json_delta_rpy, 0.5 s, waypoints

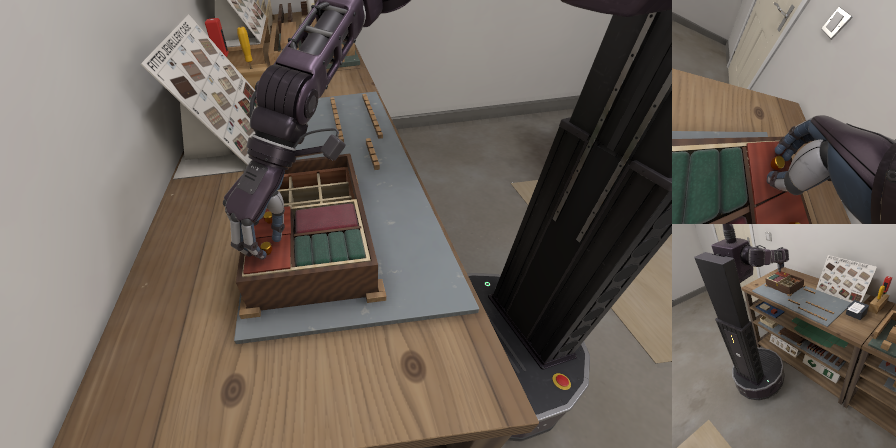R 628 76 971, 0 0 -100, 81 58 1, 22, tips 13 22 105, 20 57 105, 5 57 105, -8 34 55, -18 33 50. Base. Camera 600 443 1319, -15 -72 -68, -96 27 -7

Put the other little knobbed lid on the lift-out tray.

{"arm": {"position": {"x": -21.9, "y": -4.3, "z": 60.0}, "grip": 0.44, "thumb": {"thumb_x": 0.0, "thumb_y": -7.0, "thumb_z": 0.0}, "index": {"index_x": 0.0, "index_y": 6.0, "index_z": 0.0}, "middle": {"middle_x": 0.0, "middle_y": 7.0, "middle_z": 0.0}, "ring": {"ring_x": 0.0, "ring_y": 0.1, "ring_z": 0.0}, "little": {"little_x": 0.6, "little_y": 0.0, "little_z": -0.6}}, "base": {"forward": 0.1, "left": 0.5, "turn_left": 0.0}}
